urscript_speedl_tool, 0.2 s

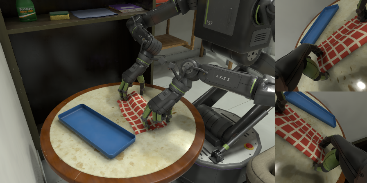R -22 505 825, 1 100 -1, -86 0 -52, 66, tips 15 6 124, 24 87 125, 6 87 125, -10 40 66, -22 39 59. L 69 504 635, -1 100 0, 94 1 35, 66, tips 15 -6 124, 24 -87 125, 6 -87 125, -10 -40 66, -22 -39 60. Base. Camera 1087, 0 51 86, 100 1 0

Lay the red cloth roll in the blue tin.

speedl(in_tool([0.000, 0.000, 0.000, 0.00, 0.00, 0.00]), a=5) # right
rq_move(108) # right
set_thumb([0.000, 0.012, 0.000]) # right
set_index([0.000, -0.013, 0.000]) # right
set_middle([0.000, -0.013, 0.000]) # right
set_ring([0.000, 0.000, 0.000]) # right
set_little([0.000, 0.000, 0.000]) # right
speedl(in_tool([0.000, 0.000, 0.000, 0.00, 0.00, 0.00]), a=5) # left
rq_move(109) # left
set_thumb([0.000, -0.015, 0.000]) # left
set_index([0.000, 0.013, 0.000]) # left
set_middle([0.000, 0.013, 0.000]) # left
set_ring([0.000, 0.000, 0.000]) # left
set_little([0.000, 0.000, 0.000]) # left
set_base([0.000, 0.000, 0.00])
